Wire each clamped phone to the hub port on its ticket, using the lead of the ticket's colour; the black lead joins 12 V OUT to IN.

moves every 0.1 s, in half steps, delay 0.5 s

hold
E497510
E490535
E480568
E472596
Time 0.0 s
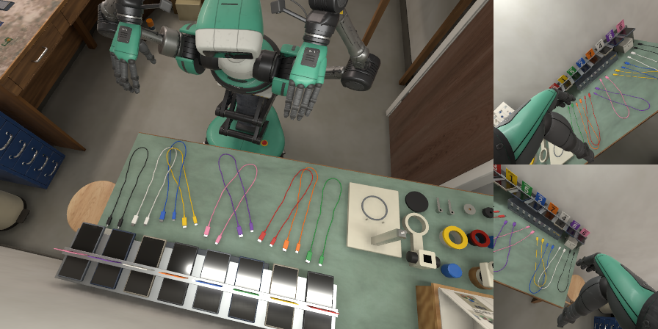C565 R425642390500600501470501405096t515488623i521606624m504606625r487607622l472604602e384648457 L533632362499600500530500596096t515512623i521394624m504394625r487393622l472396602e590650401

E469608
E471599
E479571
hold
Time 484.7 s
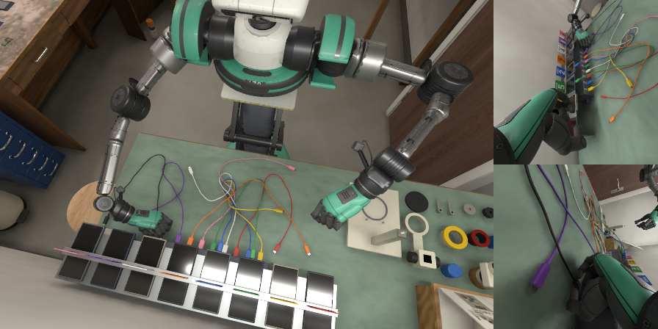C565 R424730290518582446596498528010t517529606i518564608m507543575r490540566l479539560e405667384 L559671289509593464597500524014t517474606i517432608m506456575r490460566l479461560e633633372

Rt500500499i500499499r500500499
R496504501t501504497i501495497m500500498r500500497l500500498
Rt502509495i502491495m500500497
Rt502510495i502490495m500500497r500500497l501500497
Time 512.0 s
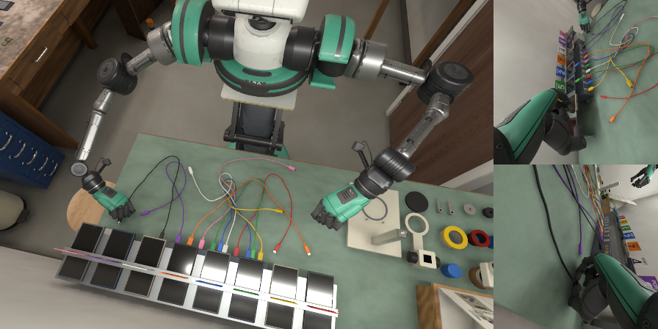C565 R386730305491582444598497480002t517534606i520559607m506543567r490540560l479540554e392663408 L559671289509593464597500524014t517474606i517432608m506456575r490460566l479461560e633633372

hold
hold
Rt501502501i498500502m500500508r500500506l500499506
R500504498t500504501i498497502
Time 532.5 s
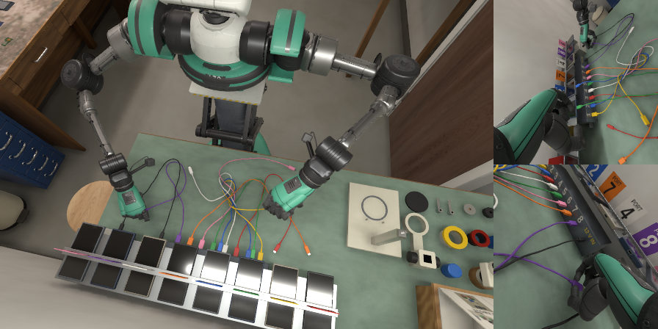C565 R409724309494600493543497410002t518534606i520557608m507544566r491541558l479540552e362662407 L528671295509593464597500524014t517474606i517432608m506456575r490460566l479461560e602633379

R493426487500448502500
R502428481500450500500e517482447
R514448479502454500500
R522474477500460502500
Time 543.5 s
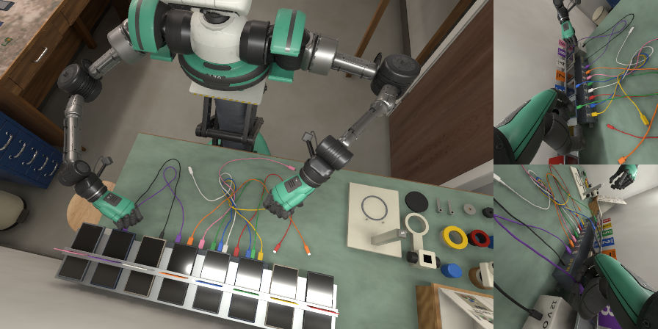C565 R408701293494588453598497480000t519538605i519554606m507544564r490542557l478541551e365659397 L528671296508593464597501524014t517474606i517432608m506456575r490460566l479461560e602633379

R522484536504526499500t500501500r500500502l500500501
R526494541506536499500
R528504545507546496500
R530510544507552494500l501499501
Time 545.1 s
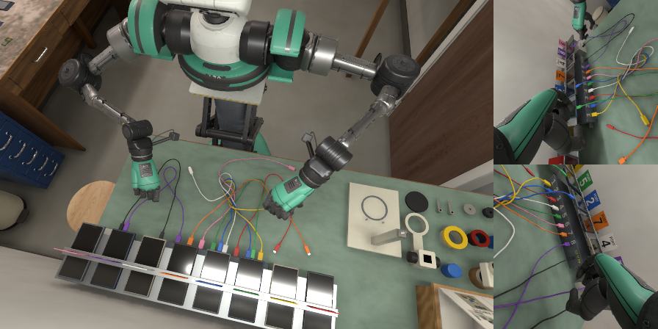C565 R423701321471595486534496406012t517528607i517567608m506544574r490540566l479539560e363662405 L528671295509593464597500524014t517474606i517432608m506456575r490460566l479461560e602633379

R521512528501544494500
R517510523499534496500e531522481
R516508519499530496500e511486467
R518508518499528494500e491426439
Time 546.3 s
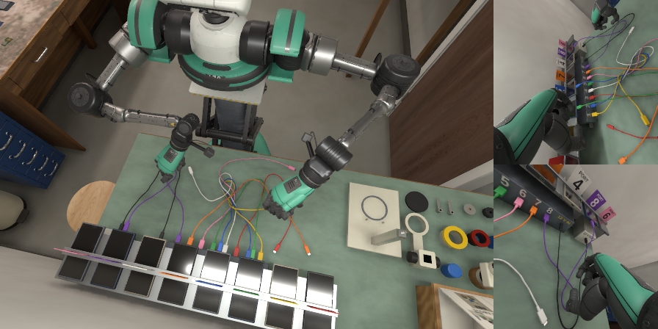C565 R437708340486599506436496424012t517528607i517567608m506544574r490540566l479539560e378657379 L527671295509593464597500524014t517474606i517432608m506456575r490460566l479461560e602633379

R508528508500514498500e518496488
R503524505500506498500e513496493
R501518504e507498496
R500508502500500500500
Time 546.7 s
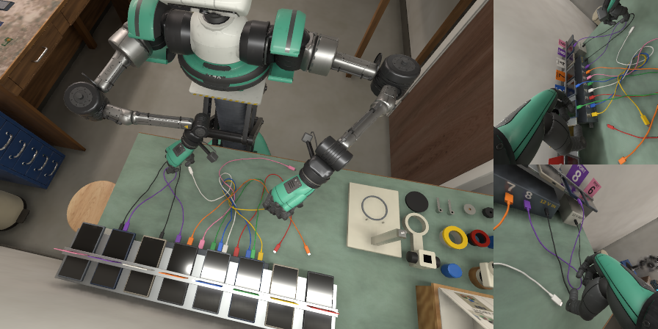C565 R441712347490599506416495445012t517528607i517567608m506544574r490540566l479539560e386648370 L528671295509593464597500524014t517474606i517432608m506456575r490460566l479461560e602633379

R500502500
hold
hold
R500500500
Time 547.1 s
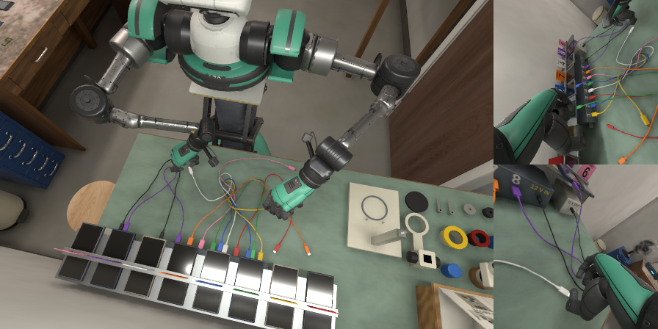C565 R443720350493600506409496458012t517528607i517567608m506544574r490540566l479539560e390647367 L528671295509593464597500524014t517474606i517432608m506456575r490460566l479461560e602633379

R504510499e505496495
R508522498500498498500e512496491
R508532498e518498490
R506538499502498500500e517504492
R502536500
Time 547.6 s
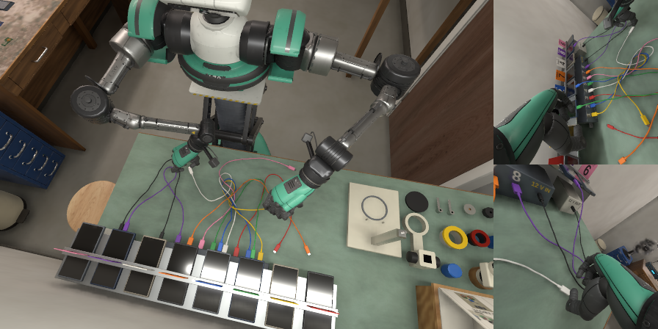C565 R444721350493600506409496458012t517528607i517567608m506544574r490540566l479539560e391647367 L528671295509593464597500524014t517474606i517432608m506456575r490460566l479461560e602633379

R500528502
R500514500
R500504500i500499500
hold
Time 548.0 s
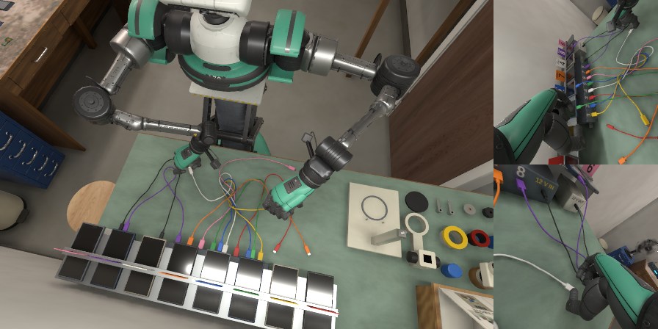C565 R445725350494600506410497457012t517528607i517567608m506544574r490540566l479539560e393647365 L528671295509593464597500524014t517474606i517432608m506456575r490460566l479461560e602633379

Rt500499500
hold
hold
Rt501504500i501495500
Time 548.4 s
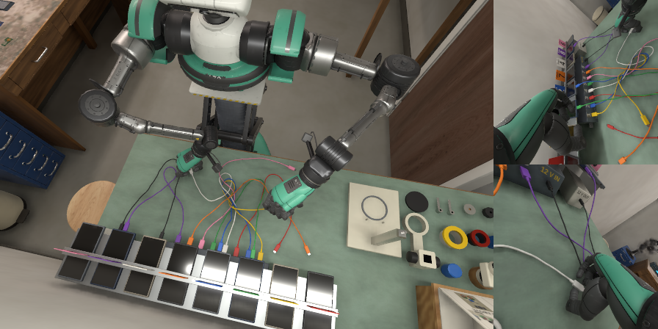C565 R445730350494600507410497457012t517528606i517567608m506544574r490540566l479539560e395649365 L528671295509593464597500524014t517474606i517432608m506456575r490460566l479461560e602633379

R500502502
R500502502500500500500
Rt500502501i500496501
Rt500502501i500496501
Ri500496501
Rt500503500i500495500
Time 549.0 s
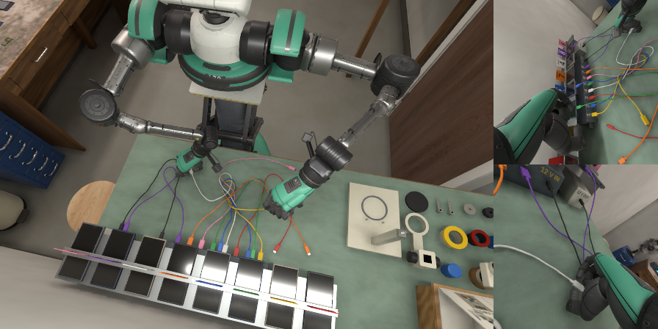C565 R445731350494600507410497457010t517530606i518564607m506544574r490540566l479539560e395649365 L528671295509593464597500524014t517474606i517432608m506456575r490460566l479461560e602633379

Rt500499500i500499500
Rt501503498i501496498m500500499r500500499l500501499
Rt501508496i501493496m500500497r500500497l500500497
Rt501511495i502490495l501500497
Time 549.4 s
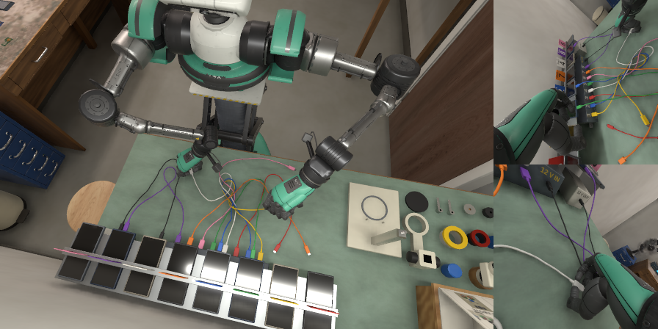C565 R445731350494600506410497457005t517533606i518560608m506544574r490540566l479539560e395649365 L528671295509593464597500524014t517474606i517432608m506456575r490460566l479461560e602633379

Rm500500497r500500497l501500497
Rt501511495i502489495m500500497r500500497l501501497
Rm500500497r500500497
Rm500500497r500500497l500500498
Ri502489494m500500497r500500497l500500498
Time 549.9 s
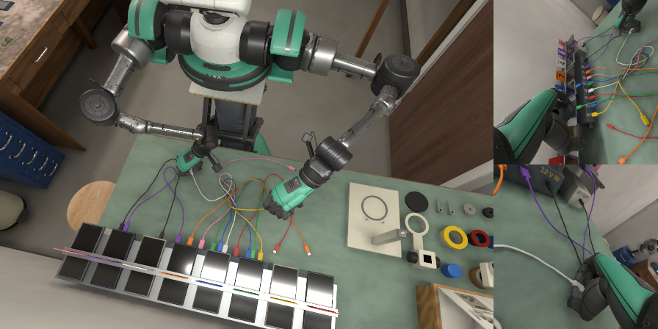C565 R445731350494600506410497457002t518534606i519558607m506544573r490540565l479539559e395649365 L528671295509593464597500524014t517474606i517432608m506456575r490460566l479461560e602633379

hold
Rm500500497r500501498l500501498
hold
Rm500500497r499501498
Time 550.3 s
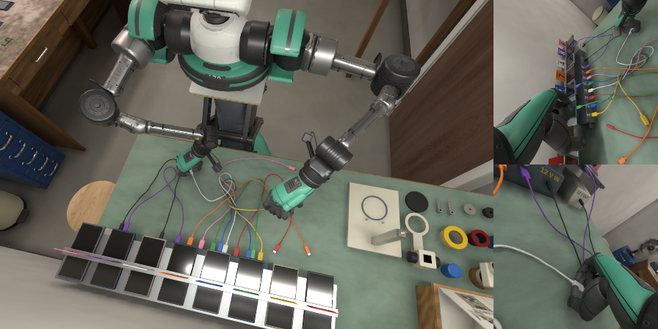C565 R445731350494600506410497457002t518534606i518557607m506544569r490540561l479540555e395649365 L528671295509593464597500524014t517474606i517432608m506456575r490460566l479461560e602633379

hold
Rm500501498r499501499l500501499
hold
R500496502
R498484500r500502499
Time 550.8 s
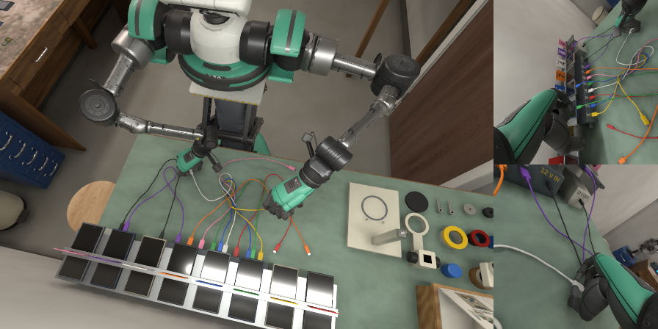C565 R445731350494600506410497457002t518534606i518557607m506544564r491541558l479541552e395649365 L528671295509593464597500524014t517474606i517432608m506456575r490460566l479461560e602633379

R498468498500496500500
R497458497500488500500
R494452493500478500500
R492448490500468500500e475448508
R488446482500458500500e468440513
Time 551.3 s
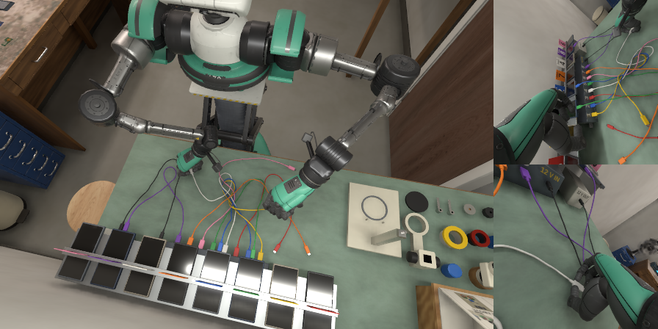C565 R445730350494600507410497457003t518534606i518557608m506545562r490542556l478542551e395649365 L528671295509593464597500524014t517474606i517432608m506456575r490460566l479461560e602633379

R482446473500450500500e456436524
R479452468500444500500e447440536
R475458462500440500500e443444547
R473466461500438500500
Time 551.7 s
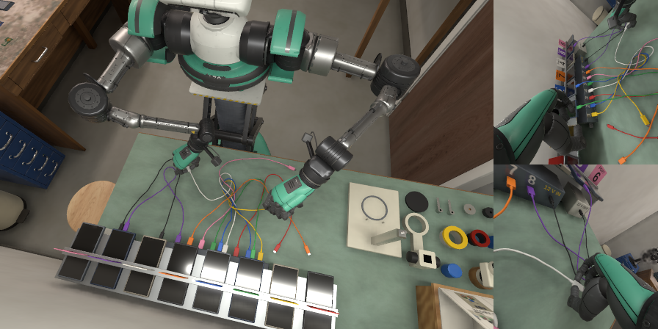C565 R444721349493600506416497447003t518534606i518557608m506545562r490543556l478542551e392644365 L528671295509593464597500524014t517474606i517432608m506456575r490460566l479461560e602633379

R474468459500438500500
R474470459500438500500
R475472460500436502500e450472569
R475472460500436502500
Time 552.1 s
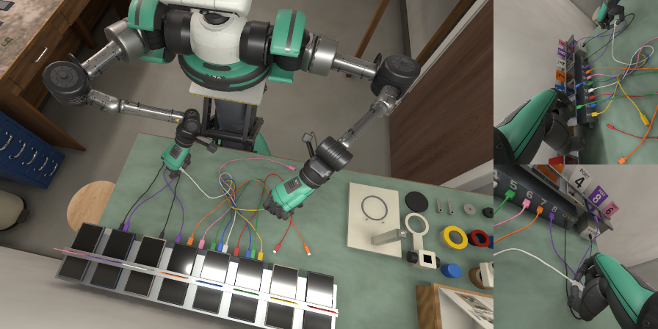C565 R440710342492600503442498419003t518534606i518557608m506545562r490543556l478542551e383630370 L528671295508593464597500524014t517474606i517432608m506456575r490460566l479461560e602633379

R477472460502438500500e462496562
R477474460502438500500e469506556
R475476460500436500500e480500541
R475476460500438500500e489506525
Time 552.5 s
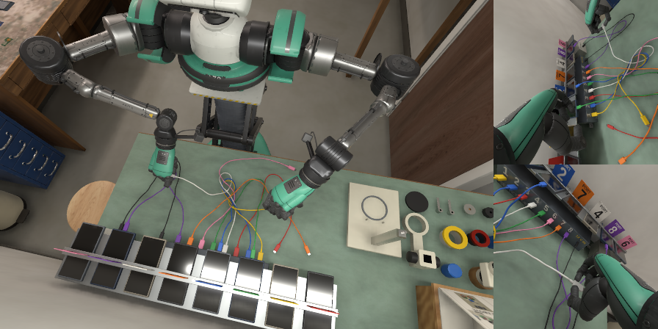C565 R435704333491600500485499401003t518534606i518557608m506545562r490543556l478542551e370623383 L528671295508593464597500524014t517474606i517432608m506456575r490460566l479461560e602633379

R476474458500440500500e494504511 Le500502500
R478474456500440500500e502506498
R479472453500440500500e504522483
R481476453500440500500
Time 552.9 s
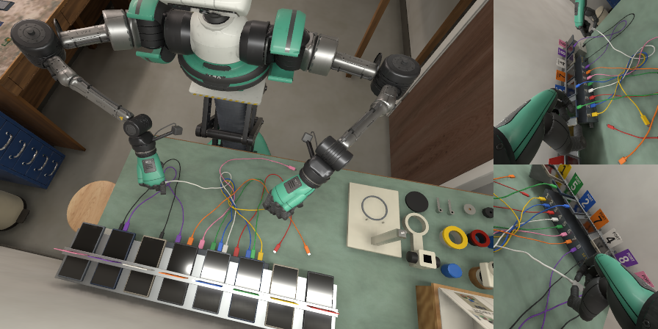C565 R431698325491600497526500403003t518534606i518557608m506545562r490543556l478542551e362620396 L528671295508593464597501524014t517474606i517432608m506456575r490460566l479461560e602633379

R484482448500440500500
R498486443500442500500
R518508453500448500500
R536524461498458500500
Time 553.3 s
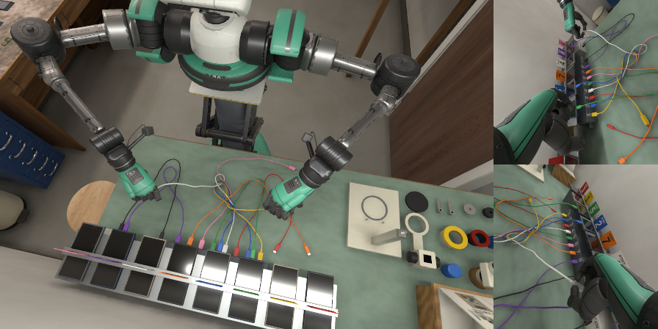C565 R426693316493600494565500424003t518534606i519557608m506545562r490543556l478542551e361621399 L528671295509593464597500524014t517474606i517432608m506456575r490460566l479461560e602633379

R544538468498474500500
R541542471500486500500
R526538470e537516463
R513530468
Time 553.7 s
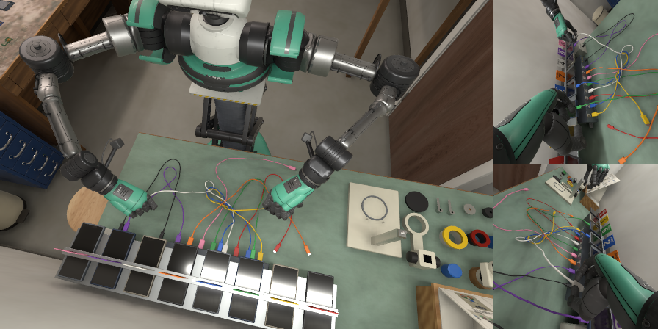C565 R424689303497600492593500463003t518534606i519557608m506545562r490543556l478542551e365627389 L527671295509593464597500524014t517474606i517432608m506456575r490460566l479461560e602634379

R504522472
R500514482
R498504490
hold
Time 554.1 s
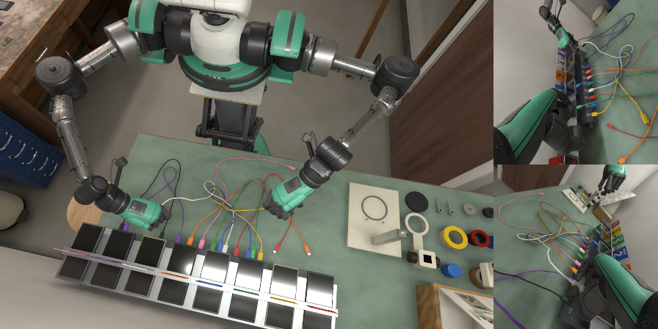C565 R432697296499600492598500480003t518534606i519557608m506545562r490543556l478542551e374633377 L528671295509593464597500524014t517474606i517432608m506456575r490460566l479461560e602634379

hold
hold
hold
R499496496502500498500
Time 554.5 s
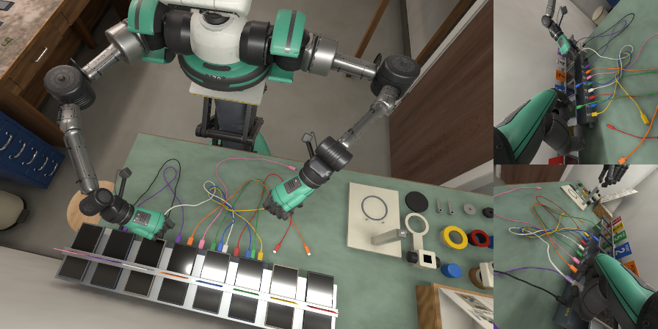C565 R433701291499600492598500480003t518534606i519557608m506545562r490543556l478542551e380636372 L528671295509593464597500524014t517474606i517432608m506456575r490460566l479461560e602633379

R498494492
R498494490502500498500
R498496492
R499498496
R500498498
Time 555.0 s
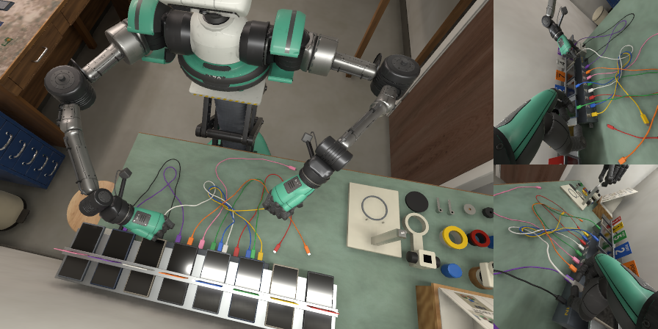C565 R433701291498600492598500480003t518534606i519557608m506545562r490543556l478542551e380636372 L528671295509593464597500524014t517474606i517432608m506456575r490460566l479461560e602633379

hold
hold
R498498498502498500500
R497500497
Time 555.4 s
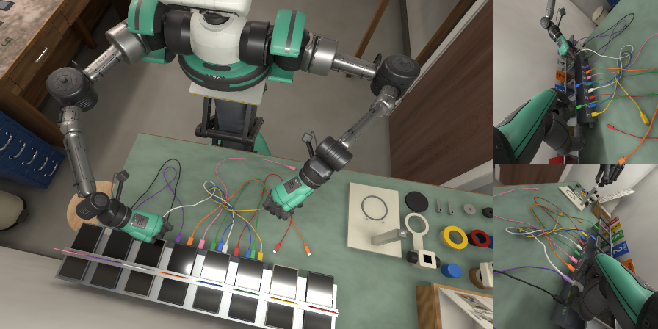C565 R433700289500600493598498480003t518534606i519557608m506545562r490543556l478542551e382637371 L528671295509593464597500524014t517474606i517432608m506456575r490460566l479461560e602633379

R499500496
R499500494
hold
R499500496
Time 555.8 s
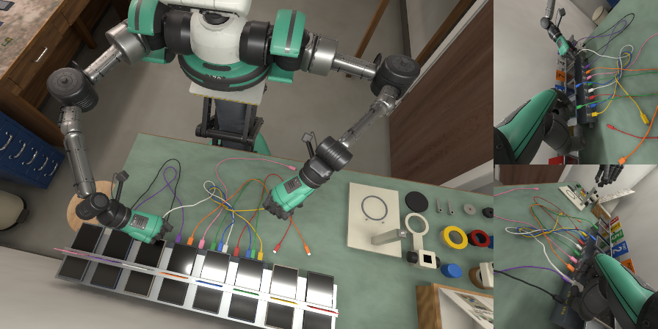C565 R433700289500600493598498480003t518534606i519557608m506545562r490543556l478542551e382637371 L528671295509593464597500524014t517474606i517432608m506456575r490460566l479461560e602633379

hold
R499500494
hold
hold
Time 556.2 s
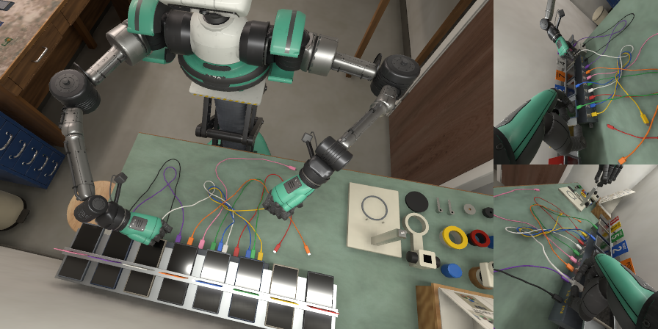C565 R432700288500600494598498481003t518534606i519557608m506545562r490543556l478542551e383637370 L528671295509593464597500524014t517474606i517432608m506456575r490460566l479461560e602633379

R498500498
hold
hold
hold
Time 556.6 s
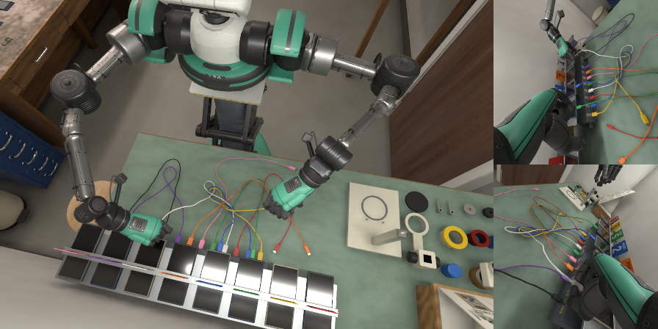C565 R432700287500600494598498481003t519534606i519557608m506545562r490543556l478542551e384637370 L528671295509593464597500524014t517474606i517432608m506456575r490460566l479461560e602633379

hold
hold
hold
hold
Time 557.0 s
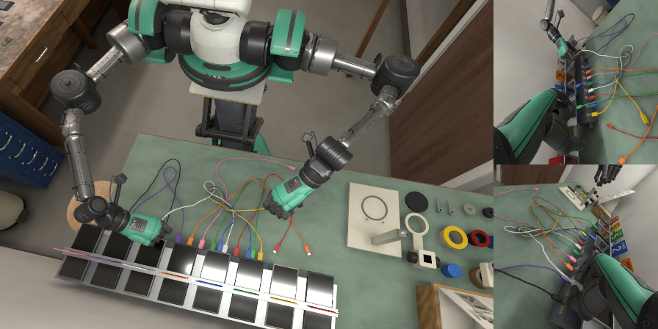C565 R432700287500600494598498481003t519534606i519557608m506545562r490543556l478542551e384637370 L528671295509593464597500524014t517474606i517432608m506456575r490460566l479461560e602633379

hold
hold
Rt500513493i503487492m500500501
R498500498500498500500t501519489i504482488
Rt501520488i504482487
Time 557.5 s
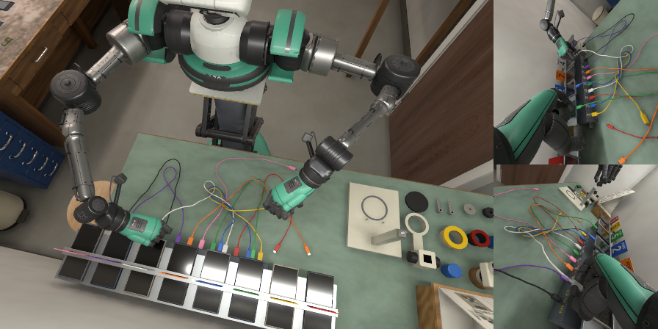C565 R432700287500600494598498481003t519534606i519557608m506545562r490543556l478542551e384637370 L528671295509593464597500524014t517474606i517432608m506456575r490460566l479461560e602633379

R497500497500498500500t501521488i504480487
R497500497500498500500
R497500495i504480486
R496500493
hold
R494500493
hold
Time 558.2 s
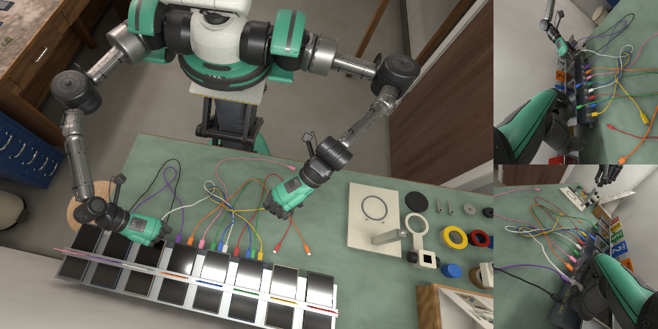C565 R432700287501600493598498482002t518534606i519557608m506545563r490543556l478542551e384638369 L528671295509593464597500524014t517474606i517432608m506456575r490460566l479461560e602633379

hold
hold
R496500493498500500500
R496500491
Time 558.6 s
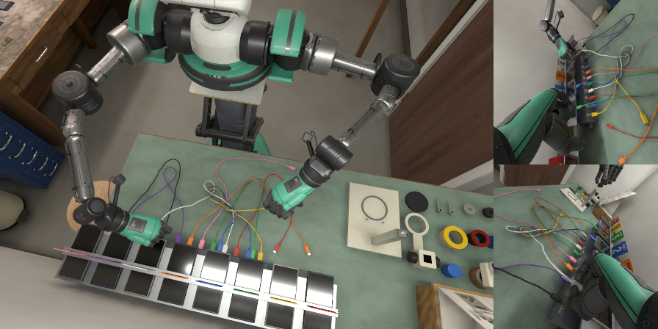C565 R432700287501600494599498483002t519534607i519557608m506545563r490543556l478542551e385638369 L528671296509593464597500524014t517474606i517432608m506456575r490460566l479461560e602633379

R495498489498500500500
R495498489
R495500489498502500500
R495500489
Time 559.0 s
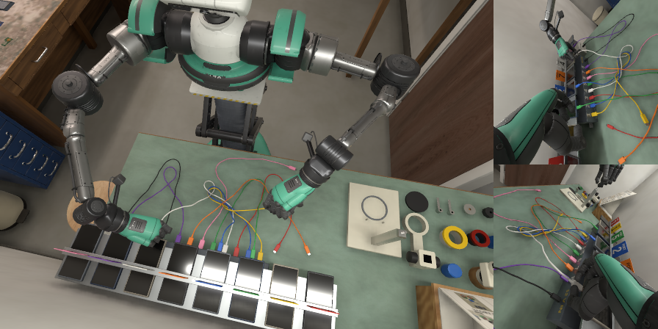C565 R432700287501600494599498483002t519534607i519557608m506545563r490543556l478542551e385638369 L528671296509593464597500524014t517474606i517432608m506456575r490460566l479461560e602633379

hold
hold
hold
R496498493t500516491i503484490 L506508501t500499500i500502500
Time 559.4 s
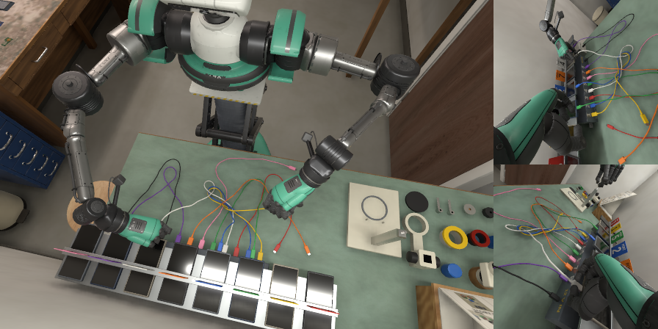C565 R432700286500600492599498484002t519534607i519557608m506545563r490543556l478542551e385638369 L528671296509593464597500524014t517474606i517432608m506456575r490460566l479461560e602633379

R497498497t500506497i501494497 L513516505502500500500t500500499i500503499m500500499r500500499
R498498498t500499500i500501500 L522526507504498501500t500493497i501509496m500500497r500500498l500499498
R498498500500500500500t500498500 L531536510505498503500t500500499i500501500m499500500r499500500l500499500
R500496502t500497500i500502500 L540550505507498503500t501493498i501506498m500500499r500500499l500500499
R501494506t500497500i500502500 L547560500511496502500t500502502i499496502m500500502r500500501l500500501
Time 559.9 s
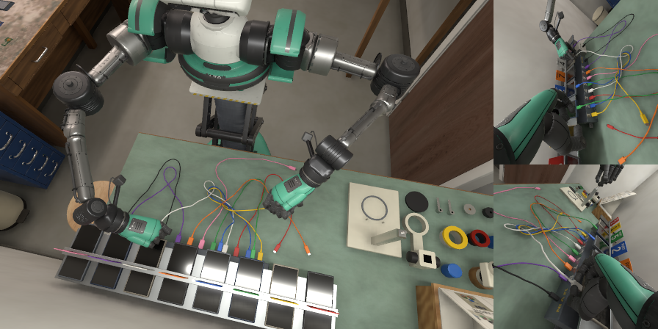C565 R432700286500600492599498483002t519534607i519557608m506545563r490543556l478542551e385638369 L528671296509593464597500524014t517474606i517432608m506456575r490460566l479461560e602633379

R502486510t499495500i499507500m500499502r500499501l500499501 L551570482513496505500
R499476515t499494501i499509499m500499505r500499502e486480509 L554576468516494507500
R492464520498502500500t499496499i499507499m500498507r500498506l500498505 L550578448516494507500
R482454531496506501500m500499507r500499504l501499504 L543574435515494505500
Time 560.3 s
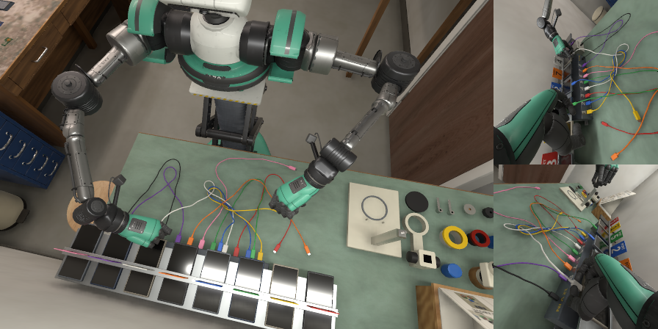C565 R432700286500600492599498483004t519533607i519558609m506545563r490543556l478542551e385638369 L532676297508594466597501525008t517470605i518438606m506456573r490460565l479461558e603634383

R464454543494512501500t499500499m500500506r500497504l501498504 L534566431515494505500
R448458552490516502500r500499505l501499504 L526556433513494505500
R433462560487520505500l500500504e430470589 L518552443509496504500e460520441
R424462564487524505500m500500501e436472598 L512548452507498503500
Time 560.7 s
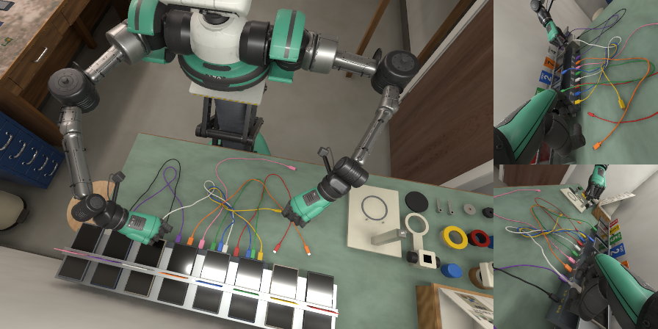C565 R432697288500600492599498483012t518528607i518565608m506544565r490542557l478541552e382636370 L543691294505597475596502528011t517471606i517434607m506457574r490460566l478461559e603635383

R422464564485526505500 L509544465504498501500
R424468564485526507500r500500501 L505542478
R429468561488526509500 L503532487500498500500
R432468556490524508500 L501524496
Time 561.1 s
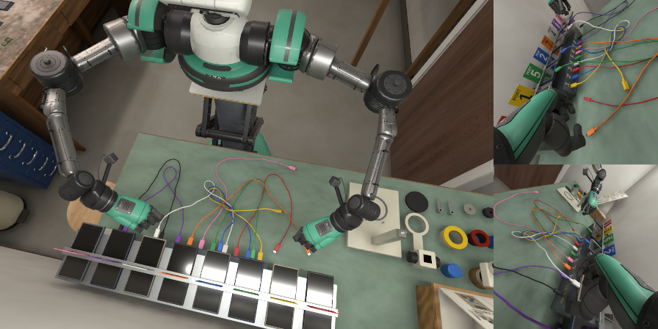C565 R425688296498599486597499475015t517526606i518568608m506544573r490540563l479539557e370630382 L551706281502599487595503532011t517472606i517434608m506456574r490460566l478461559e597640370

R439472550492518508500 L500512500
R446476545493514506500
R455482537495512505500 L500500500
R463484529497508505500
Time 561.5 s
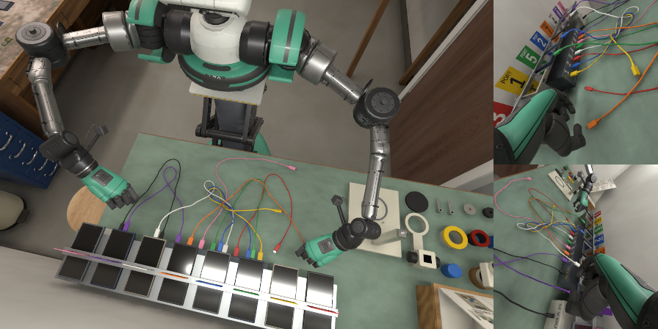C565 R408680309490597476590499457015t517526606i518568608m506543574r490540566l478539560e357626405 L554716273500600491594503534011t517472606i517434608m506456574r490460566l478461559e590645361

R474488520498506502500
R481492515
R490496508
hold
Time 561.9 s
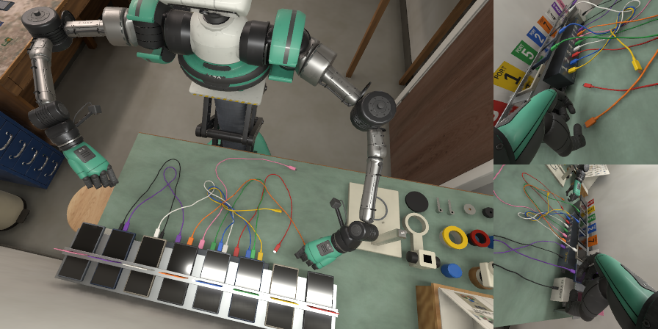C565 R394674320481594471583499445015t517526606i518568608m506543574r490540566l478539560e353629423 L554720273500600491594503534011t517472606i517434608m506456574r490460566l478461559e589646360

hold
hold
hold
L499510513
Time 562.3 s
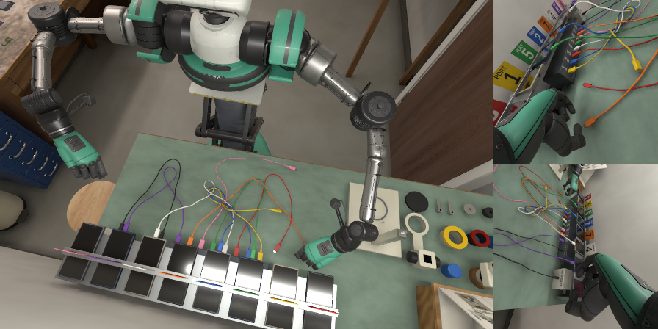C565 R388671324478593470580499440015t517526606i518568608m506543574r490540566l478539560e353631431 L554720272500600491594503534011t517472606i517434608m506456574r490460566l478461559e589646360

L499522525
L499534525
L501540514
L499536506
L498526502
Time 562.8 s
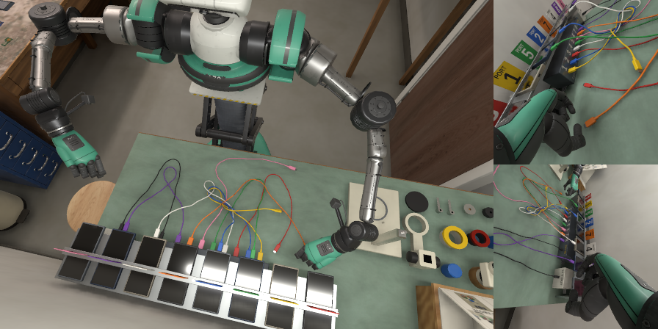C565 R387671325478593470580500441015t517526606i518568608m506543574r490540566l478539560e353631431 L554720273500600491594503534011t517472606i517434608m506456574r490460566l478461559e589646360

L500514500
hold
hold
hold
